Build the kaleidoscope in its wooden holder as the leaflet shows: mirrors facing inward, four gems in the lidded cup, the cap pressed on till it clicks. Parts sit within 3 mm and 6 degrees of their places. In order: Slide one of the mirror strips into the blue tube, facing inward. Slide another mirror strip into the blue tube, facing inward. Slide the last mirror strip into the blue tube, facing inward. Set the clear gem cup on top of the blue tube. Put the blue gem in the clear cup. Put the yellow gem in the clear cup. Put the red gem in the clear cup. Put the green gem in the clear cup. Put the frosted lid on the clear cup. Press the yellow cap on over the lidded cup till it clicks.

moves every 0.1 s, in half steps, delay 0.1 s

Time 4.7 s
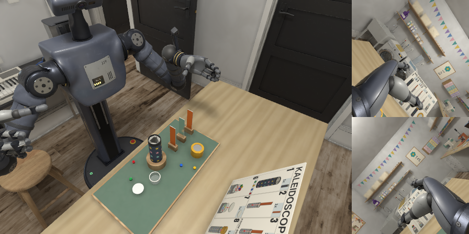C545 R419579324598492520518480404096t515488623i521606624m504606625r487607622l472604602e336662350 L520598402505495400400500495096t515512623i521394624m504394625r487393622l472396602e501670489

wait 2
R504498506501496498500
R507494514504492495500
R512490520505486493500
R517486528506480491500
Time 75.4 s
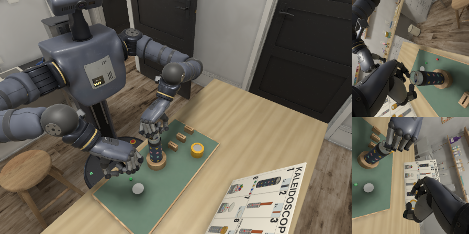C545 R463626317512592462596500530014t517526606i517565607m506544574r490540565l479539559e357589325 L482636361521591465586500550009t517471607i517435608m507457574r490460566l478461559e518625454

R487516533500482500500 L511456504500492500500
R481526548500474500500 L532442511500482500500
R476534559502468501500 L554436517500476500500
R476538566501466503500 L568438523500474500500
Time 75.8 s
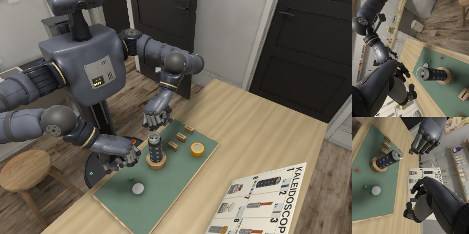C545 R460631326517592464590500544014t517527606i517568607m506544574r490540566l479539560e353591325 L487626362524591467581500559009t517471607i517435608m507457574r490460566l478461559e519620454

R478540567501464503500 L578444527498472499500
R481544564502464501500e485516500 L582452526498472499500
R482548562504466501500e494516500 L584458527500472500500
R485550561503464503500e497516497 L580468525501474498500
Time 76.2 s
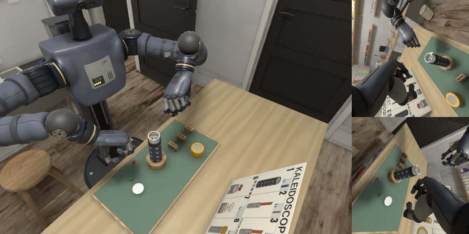C545 R456640340525592470575501566014t517527606i517568607m506544574r490540566l479539560e349596325 L505614368531591472567501575009t517471607i517435608m507457574r490460566l478461559e522613461

R488554558502464501500 L575480523501476498500
R492558553502464501500 L555500518500482500500
R493562549502464501500 L535516510500486500500
R501566541502466501500 L514514503
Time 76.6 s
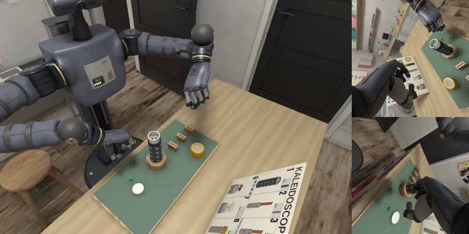C545 R453652353532593479554501584014t517527606i517568607m506544574r490540566l479539560e350600324 L519611373535591477554500584009t517471607i517435608m507457574r490460566l478461559e524610467

R506570535501466503500
R510568523501466503500e547524491
R516562515502470501500e546522492
R515548506502478501500
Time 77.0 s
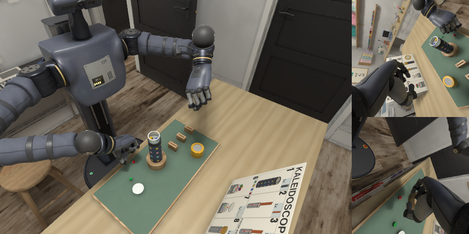C545 R455667360534593489530500595014t517527606i517568607m506544574r490540566l479539560e358606322 L520612373536591478552500585009t517471607i517435608m507457574r490460566l478461559e524611468

R510532502502486501500
R504516500500492500500
R503506499
hold
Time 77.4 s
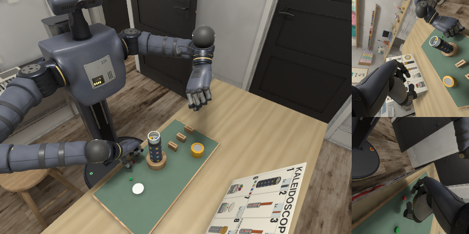C545 R457674361535593493521500598014t517527606i517568607m506544574r490540566l479539560e364610322 L520613373536591478552500585009t517471607i517435608m507457574r490460566l478461559e524610469

hold
hold
R500512500 L500500500
R497524501
R497526501
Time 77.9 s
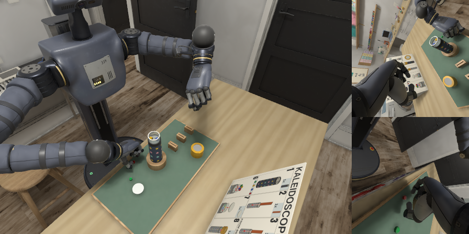C545 R457675361535593492521500598014t517527606i517568607m506544574r490540566l479539560e364610322 L520613373536591478552500585009t517471607i517435608m507457574r490460566l478461559e524610469

R499520502
R499512502
hold
hold
